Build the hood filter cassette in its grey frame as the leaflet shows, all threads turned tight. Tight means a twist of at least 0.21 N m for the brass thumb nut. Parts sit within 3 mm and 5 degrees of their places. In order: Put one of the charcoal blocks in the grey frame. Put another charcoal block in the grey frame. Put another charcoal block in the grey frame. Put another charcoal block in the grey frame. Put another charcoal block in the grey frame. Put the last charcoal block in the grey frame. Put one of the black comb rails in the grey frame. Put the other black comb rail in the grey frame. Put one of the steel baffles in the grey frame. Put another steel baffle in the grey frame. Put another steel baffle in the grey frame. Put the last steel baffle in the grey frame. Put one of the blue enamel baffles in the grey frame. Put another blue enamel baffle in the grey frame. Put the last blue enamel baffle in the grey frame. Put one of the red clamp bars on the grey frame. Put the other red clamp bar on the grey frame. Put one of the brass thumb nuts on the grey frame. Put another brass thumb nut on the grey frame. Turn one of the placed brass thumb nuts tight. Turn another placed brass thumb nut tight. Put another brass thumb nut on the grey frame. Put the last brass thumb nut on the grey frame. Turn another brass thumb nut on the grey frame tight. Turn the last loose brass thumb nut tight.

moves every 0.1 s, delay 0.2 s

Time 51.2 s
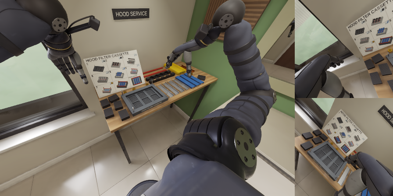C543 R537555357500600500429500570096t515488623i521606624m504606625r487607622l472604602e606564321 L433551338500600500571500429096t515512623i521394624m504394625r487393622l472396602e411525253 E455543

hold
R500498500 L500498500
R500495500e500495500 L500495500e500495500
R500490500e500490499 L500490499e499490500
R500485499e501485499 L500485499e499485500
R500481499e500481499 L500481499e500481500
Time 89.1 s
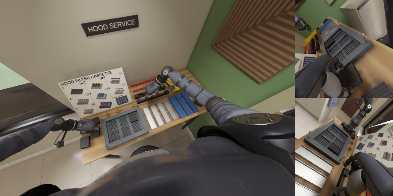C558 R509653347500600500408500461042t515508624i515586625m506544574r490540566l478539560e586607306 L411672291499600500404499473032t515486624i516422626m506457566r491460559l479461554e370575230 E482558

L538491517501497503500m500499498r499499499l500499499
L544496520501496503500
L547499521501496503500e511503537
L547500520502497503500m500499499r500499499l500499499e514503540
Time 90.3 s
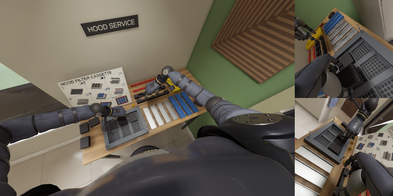C558 R509653347500600500408500461042t515508624i515586625m506544574r490540566l478539560e586607306 L456667312488599503408490462033t515486624i516422626m506455562r490458556l478458551e382579262 E482558

hold
hold
L500500500
hold
hold
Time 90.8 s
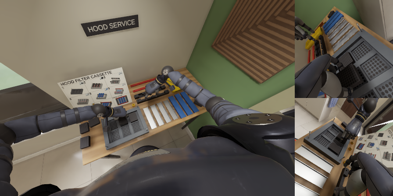C558 R509653347500600500408500461042t515508624i515586625m506544574r490540566l478539560e586607306 L457669312487599504408490462033t515486624i516422626m506455562r490458556l478458551e383580262 E482558

L499503500
L499506500500499500500
L500507499
L500507500
L500509500
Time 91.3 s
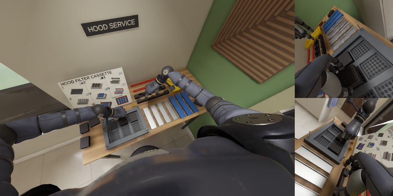C558 R509653347500600500408500461042t515508624i515586625m506544574r490540566l478539560e586607306 L456671312487599504409490461033t515486624i516422626m506455562r490458556l478458551e384581262 E482558

L500512499
L500511499
L500508500
L502504500
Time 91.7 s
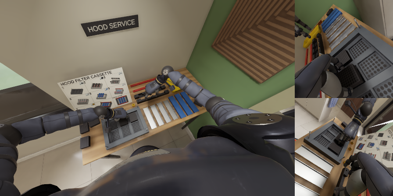C558 R509653347500600500408500461042t515508624i515586625m506544574r490540566l478539560e586607306 L456676312487599503409490461033t515486624i516422626m506455562r490458556l478458551e385584262 E482558

L502502499
L501502499499500497500
L499503500498500494500
L497503500498500493500
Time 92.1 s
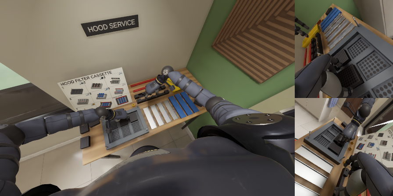C558 R509653347500600500408500461042t515508624i515586625m506544574r490540566l478539560e586607306 L457677312487599504409490461033t515486624i516422626m506455562r490458556l478458551e386585262 E482558

L497503500498500494500e499496502
L497503500499500495500
L498503501499500496500
hold
